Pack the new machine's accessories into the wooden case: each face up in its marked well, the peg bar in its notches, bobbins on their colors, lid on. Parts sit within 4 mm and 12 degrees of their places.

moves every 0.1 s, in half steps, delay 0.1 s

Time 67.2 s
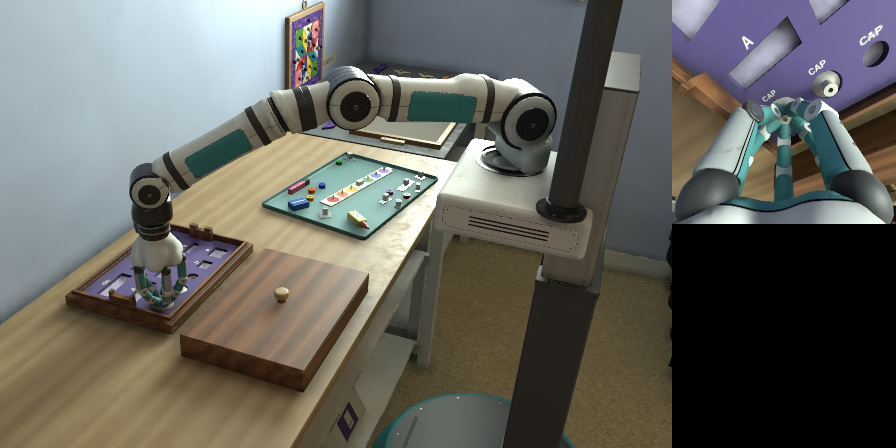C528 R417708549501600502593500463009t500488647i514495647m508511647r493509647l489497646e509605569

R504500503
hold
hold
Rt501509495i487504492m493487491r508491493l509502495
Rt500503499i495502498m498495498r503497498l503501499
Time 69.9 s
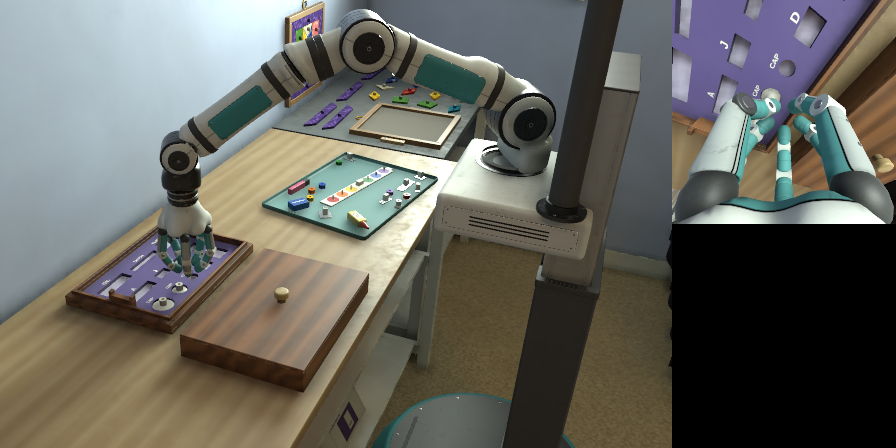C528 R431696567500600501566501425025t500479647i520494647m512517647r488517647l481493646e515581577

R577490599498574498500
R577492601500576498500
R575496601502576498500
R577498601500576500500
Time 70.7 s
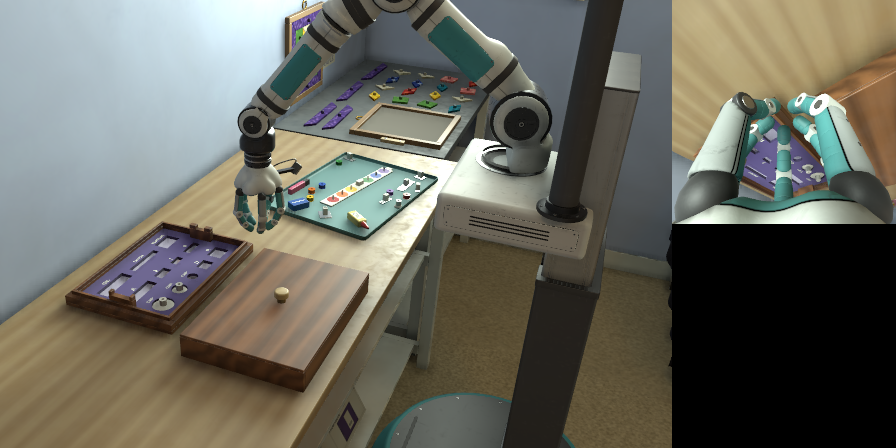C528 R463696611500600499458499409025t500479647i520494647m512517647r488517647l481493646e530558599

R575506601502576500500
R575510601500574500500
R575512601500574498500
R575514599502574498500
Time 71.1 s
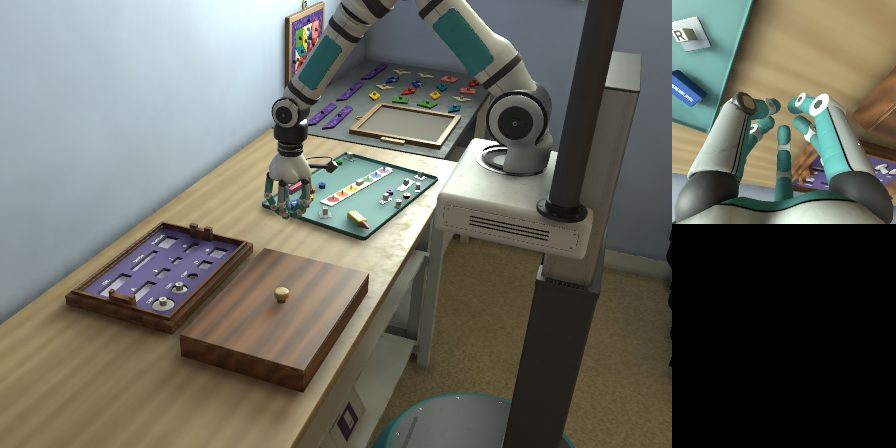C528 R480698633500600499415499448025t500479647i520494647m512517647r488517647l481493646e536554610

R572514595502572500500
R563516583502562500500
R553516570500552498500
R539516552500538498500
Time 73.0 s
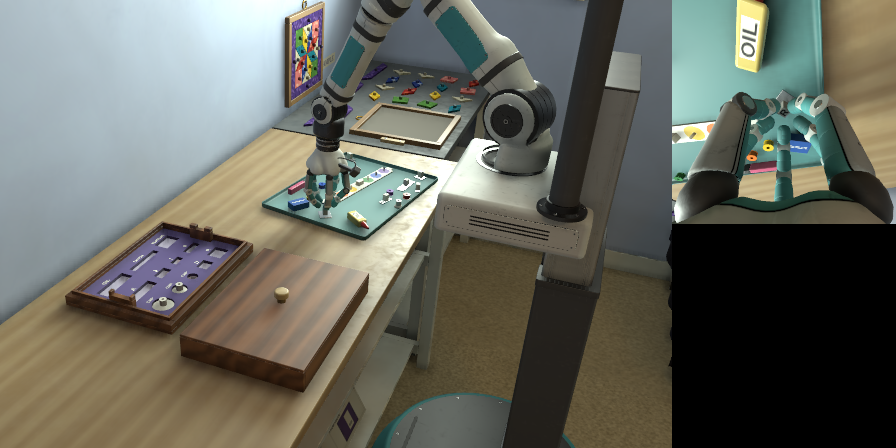C528 R500706660500600500401500515025t500479647i520494647m512517647r488517647l481493646e543557628

R502514500
R502512500
R502508500
hold
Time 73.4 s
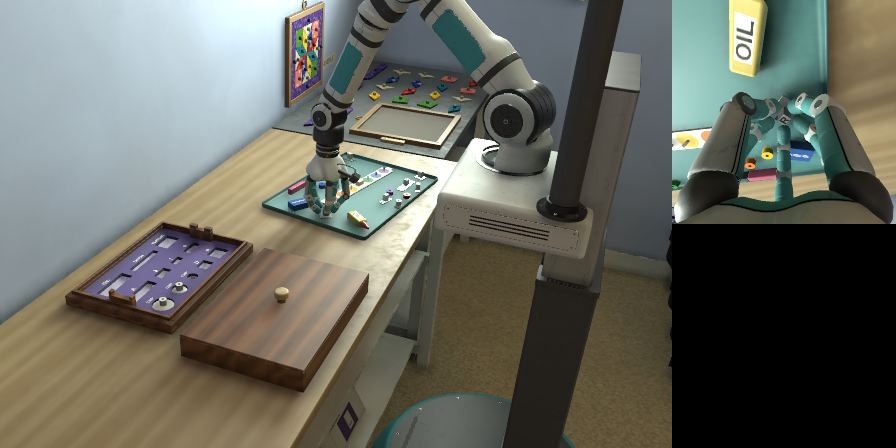C528 R499710660500600500401500515025t500479647i520494647m512517647r488517647l481493646e541559629

hold
Rt500502500i498500500m499498500r501498500l501501500
Rt500505500i495501500m497495500r503496500l504502500
Rt500505500i495501500r503496500
Rt500505500i494502500m496495499r503496500l505501500
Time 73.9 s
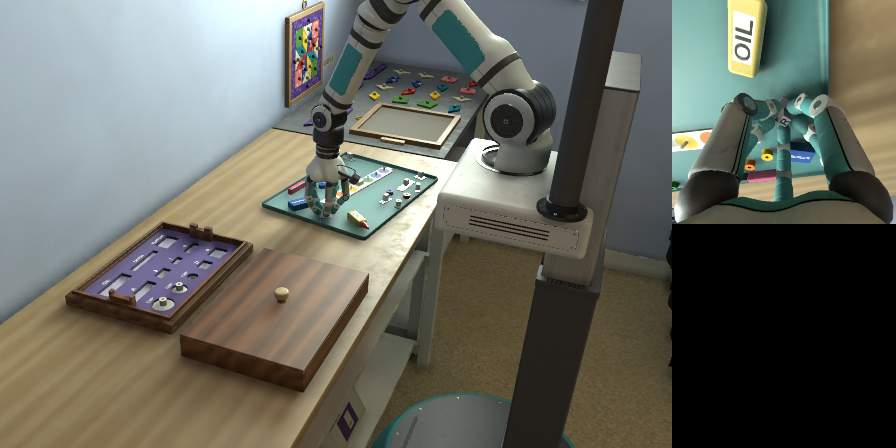C528 R500710660500600500401499515022t500481647i518494647m511515647r489516647l482494647e541560629

Rt500505500i494502500m496495499r503496500l505501500
Rt500505500i494502500m496495500r503495500l505501500
Rt500502499i497501498m499499499r501499499l501501499
R502500498t500505496i491503494m496494495r505494495l507503495
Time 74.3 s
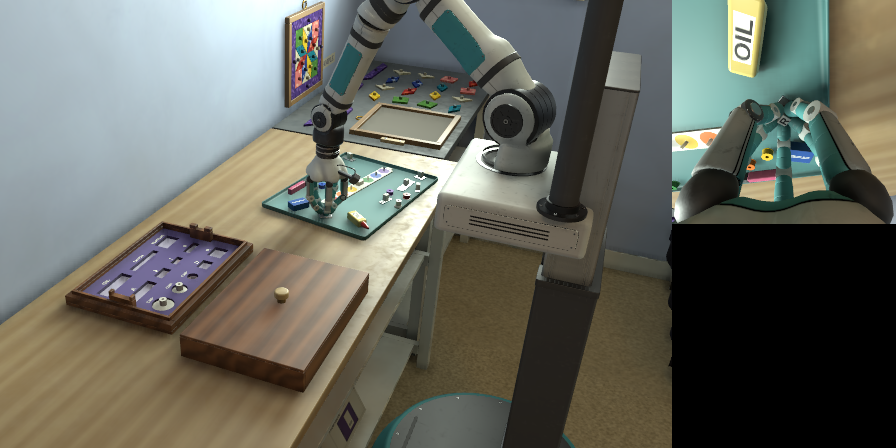C528 R499710660499600500401499515012t500487647i513496648m508511648r491512648l486495648e541560629

Rt500509494i485505490m492488491r509488491l514504491
Rt500512493i482506488m490485489r511485489l517505489
Rt500511494
Rt500509495i485505491m492488492r509489492l513504493
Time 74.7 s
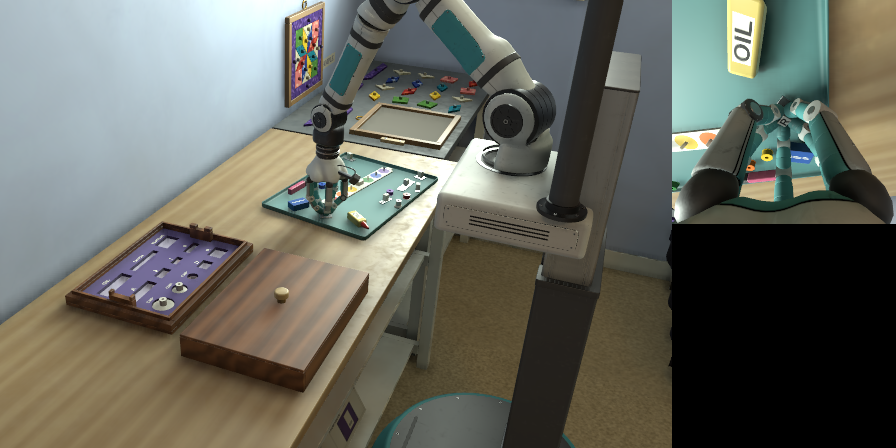C528 R500711660500600500401500515009t500488646i513496647m507510646r492511646l487496646e541560629

Rt500507496i487504492m494490493r508491493l511503494
hold
hold
R498488498498498500500
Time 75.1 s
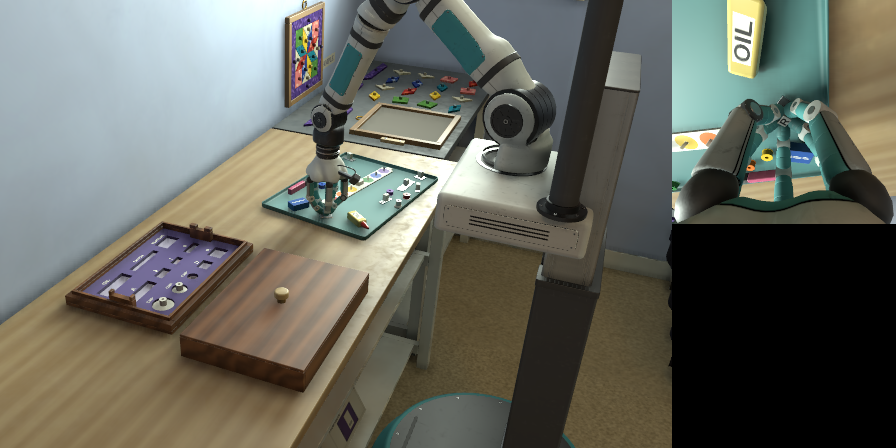C528 R500710660500600500401500515009t500488646i513496647m507510646r492510646l487496646e541560629

R493476493498490500500
R480466481500474500500
R468462467502458500500
R454464451500440500500
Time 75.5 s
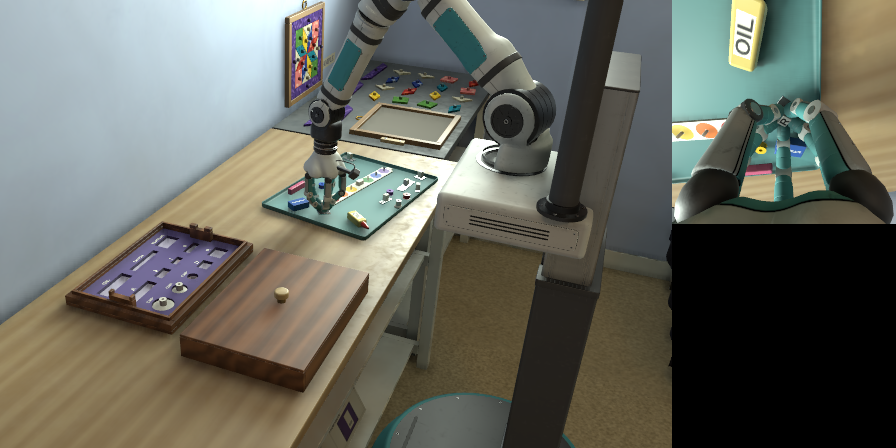C528 R497706658500600500400500506009t500488646i513496647m507510646r492510646l487496646e542557627

R441468442500426500500
R432474436500418500500t500508496i486505492m493490493r509491493l512502494
R429478432500412500500t500509495i484506491m492488492r510490492l514503493
R429482430500408500500t500510494i483506489m491487490r511489491l515503491
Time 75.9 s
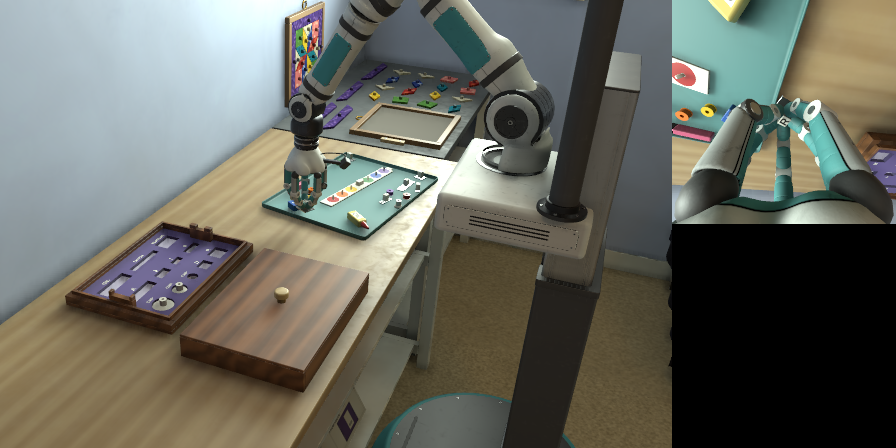C528 R485699646500600500411500454009t500488646i513496647m507510646r492511646l487496646e539555618

R429484430498408502500t500511494i482506489m491486490r511488491l516504491
R427490431498408502500
R427494431500408500500
R429496430500408500500
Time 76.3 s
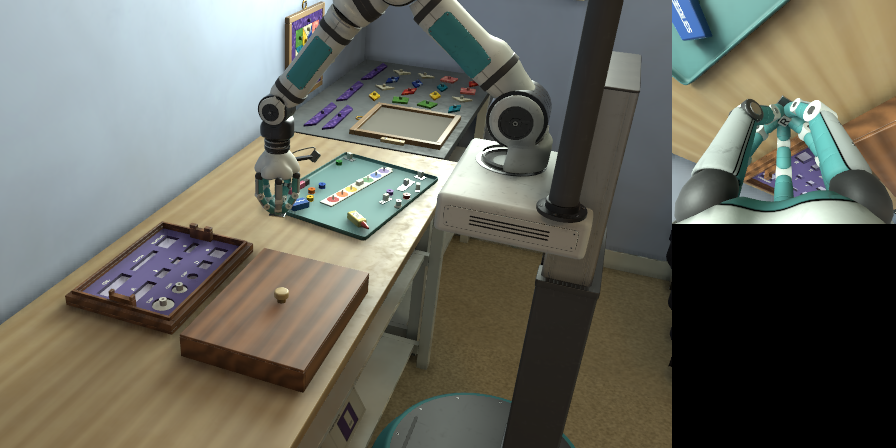C528 R468697631500600500462500408009t500488646i513496647m507510646r492510646l487496646e532558609

R429500430498408502500
R429504432498410502500
R432508434500414502500
R441514442500422502500
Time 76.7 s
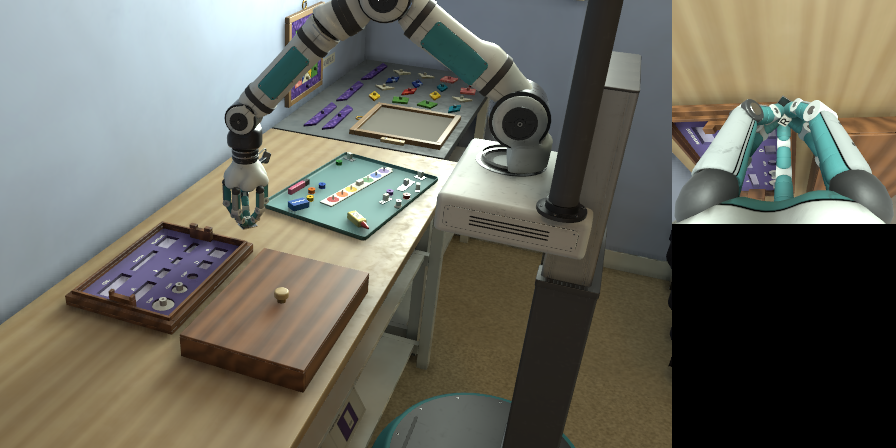C528 R452697615501600500531500405009t500488646i513496647m507510646r492510646l487496646e525564601

R450520453500436502500
R464524467500454502500
R477524479498468502500
R489518488498482502500t500509495i484506490m492488492r510490492l513502492
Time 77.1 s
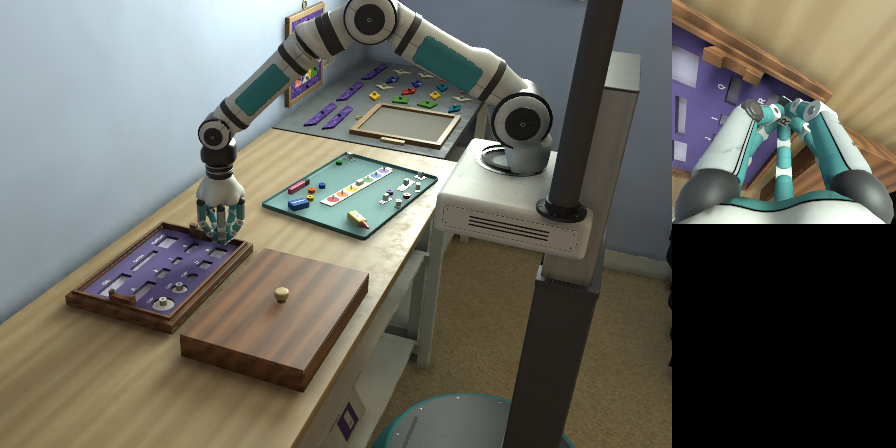C528 R440702604500600501572500431009t500488646i513496647m507510646r492510646l487496646e518573596

R497512495t500507496i487505492m494490493r508493494l511501494
hold
R502500500500500500500i486505492
hold
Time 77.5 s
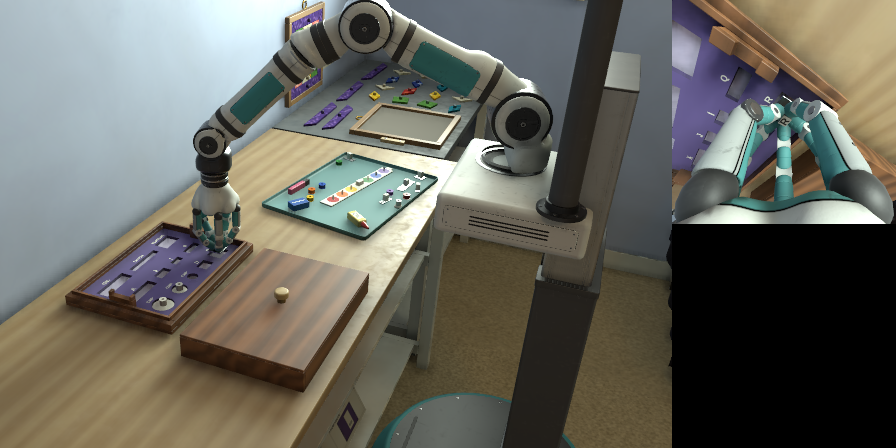C528 R438705602500600500577500437009t500488646i513496647m507510646r492511646l487496646e516576595

hold
R504498503
hold
hold
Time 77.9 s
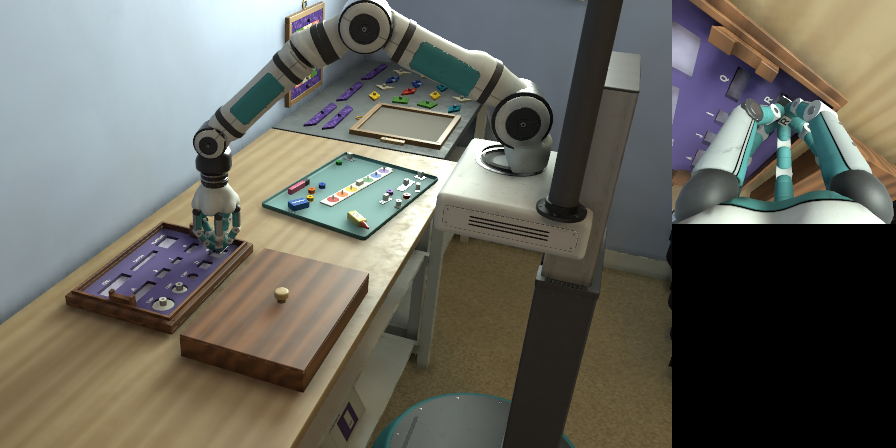C528 R438705602500600500578500437009t500488646i513496647m507510646r492511646l487496646e516577595

R502498500
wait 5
R504496503
hold
hold
Ri485505491
hold
R502498500
R500500498502496498500
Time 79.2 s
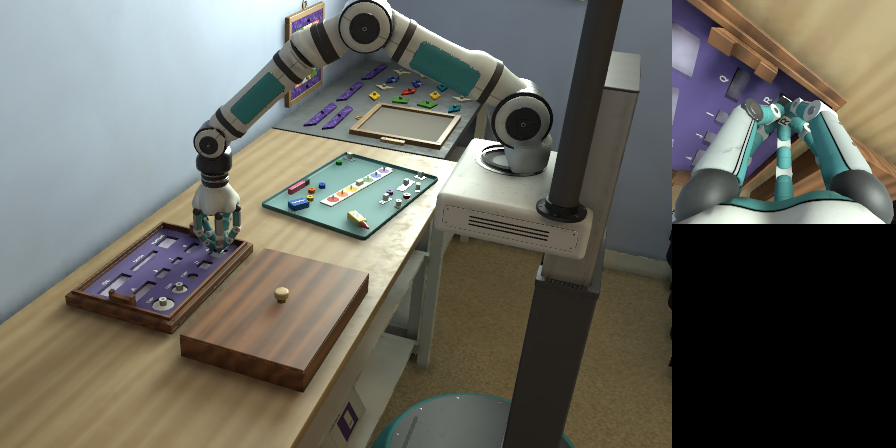C528 R438705602500600500577500437009t500488646i513496647m507510646r492511646l487496646e516576596

R499502496503494494500
R500504498
R502504500
R502504502
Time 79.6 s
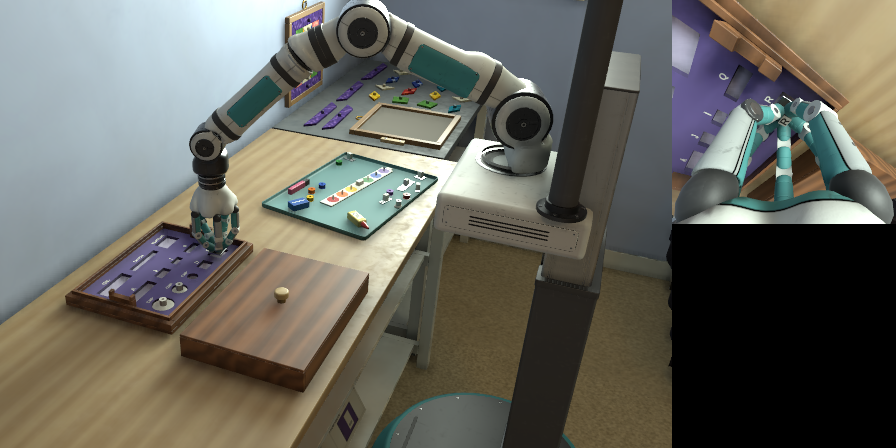C528 R438706602503600501579498439009t500488646i513496647m507510646r492511646l487496646e515578595

R502506500
R502506500
R502506500
hold
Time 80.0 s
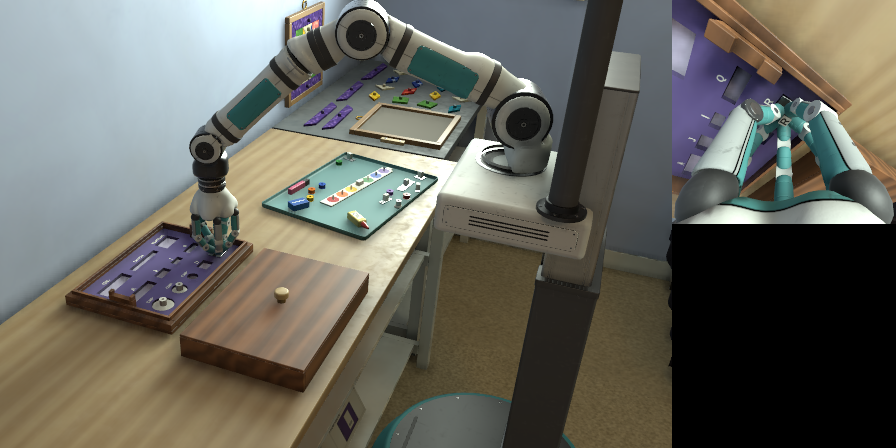C528 R438707602503600501579498439009t500488646i513496647m507510646r492511646l487496646e515580595

hold
hold
Rt500504498i492503496m497495497r504497498l505500498
Rt500499500i499500500m500499500r500499500l501500500
